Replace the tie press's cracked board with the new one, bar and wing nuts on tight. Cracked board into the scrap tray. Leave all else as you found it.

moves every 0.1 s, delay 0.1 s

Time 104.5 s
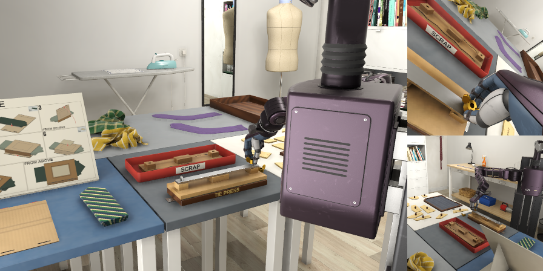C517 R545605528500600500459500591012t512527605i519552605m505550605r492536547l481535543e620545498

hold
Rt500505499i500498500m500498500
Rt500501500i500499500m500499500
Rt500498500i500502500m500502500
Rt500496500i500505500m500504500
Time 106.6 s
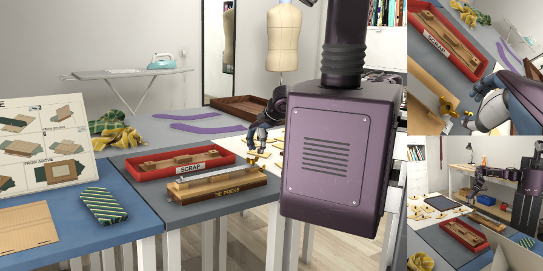C517 R549598534500600499450501587032t513517605i520562605m505562606r492534555l482533550e625545495

R522508533501483500500
R518515528501485500500
R511524517501491500500
R505531507501496499500
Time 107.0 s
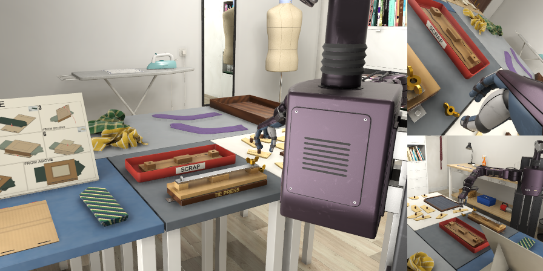C517 R559602549499600499430500571033t512517605i520562605m505562606r492534555l482533550e627544493

R501522500
hold
R499500498
R499500499
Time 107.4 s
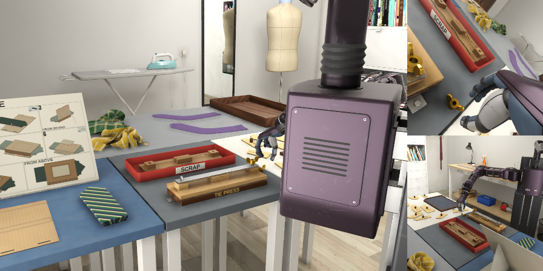C517 R559610550500600500429500570033t512517605i520562605m505562606r492534555l482533550e626544494

hold
R495504498500502500500
R489511495500505500500
R487516494500506500500
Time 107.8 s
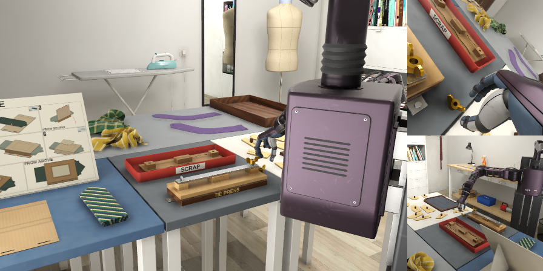C517 R559610549500600500429500571033t512517605i520562605m505562606r492534555l482533550e625544494

R490518495500505500500
R494517496
R497515498500501500500
R499510499
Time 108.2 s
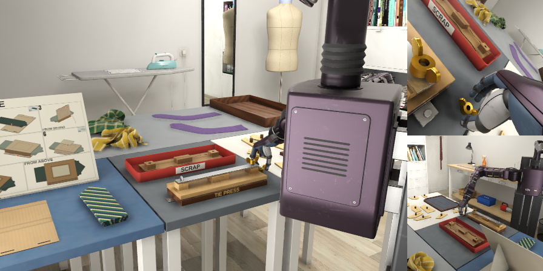C517 R555618548500600500434500575033t512517605i520562605m505562606r492534555l482533550e621545497

R500505499
hold
hold
Rt500506500i500495500m500494500
hold
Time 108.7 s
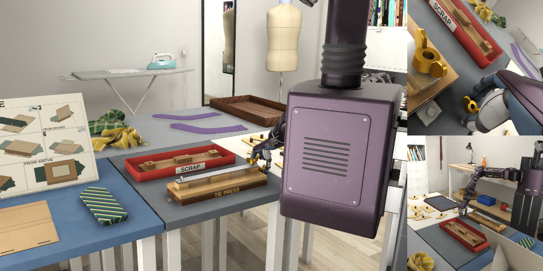C517 R555620548500600500434500576033t512517605i520562605m505562606r492534555l482533550e620545498

Rt500506500i500495500m500494500
Rt500506500i500495500m500494500
Rt500505500i500495500m500494500
Rt500506500i500495500m500494500
